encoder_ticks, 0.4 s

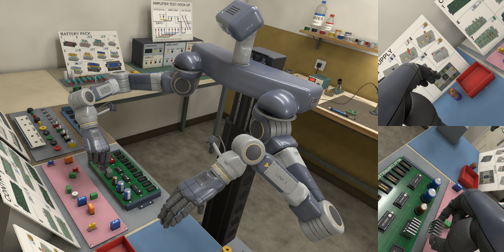R joints 53 76 -83 87 108 -76 -61, 470 -168 94, 1 0 -100, 0 100 0, 12, tips 15 28 124, 15 66 125, 7 43 67, -10 40 59, -21 40 54. L joints 74 62 -64 128 56 -83 27, 440 235 192, 19 -4 -98, -96 20 -20, 96, tips 15 12 123, 21 -106 124, 4 -106 125, -13 -107 122, -28 -104 102. Torso joints 561. Base. Camera 832 599 741, -62 -62 -48, -75 64 14
2656,2915,1099,3034,3272,1185,1355,12,15,28,124,15,66,125,7,43,67,-10,40,59,-21,40,54,2885,2758,1314,3508,2688,1098,2356,96,15,12,123,21,-106,124,4,-106,125,-13,-107,122,-28,-104,102,561,0,0,2048

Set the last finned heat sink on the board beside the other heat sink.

2778,2879,1068,3068,3267,1155,1272,0,16,38,121,17,55,122,7,44,64,-10,41,56,-21,41,52,2884,2759,1314,3506,2688,1099,2355,96,15,12,123,21,-106,124,4,-106,125,-13,-107,122,-28,-104,102,560,0,0,2048
